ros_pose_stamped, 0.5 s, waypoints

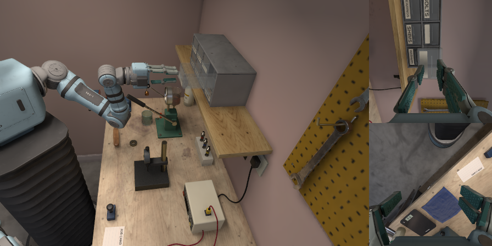R 553 -211 227, 0 0 -100, 0 100 0, 120. L 444 445 521, 64 76 -4, 3 3 100, 29. Camera 859 -161 928, -36 66 -66, 83 56 10
right_pose: {position: {x: 0.5533, y: -0.2115, z: 0.2265}, orientation: {x: 0.000, y: 1.000, z: -0.001, w: 0.000}}
right_gripper: {position: 0.1200}
left_pose: {position: {x: 0.4440, y: 0.4454, z: 0.5207}, orientation: {x: 0.251, y: 0.677, z: 0.651, w: 0.234}}
left_gripper: {position: 0.0292}

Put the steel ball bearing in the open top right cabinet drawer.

right_pose: {position: {x: 0.5533, y: -0.2118, z: 0.2265}, orientation: {x: 0.000, y: 1.000, z: -0.001, w: 0.001}}
left_pose: {position: {x: 0.4265, y: 0.3990, z: 0.4250}, orientation: {x: 0.344, y: 0.719, z: 0.580, w: 0.169}}
left_gripper: {position: 0.0383}
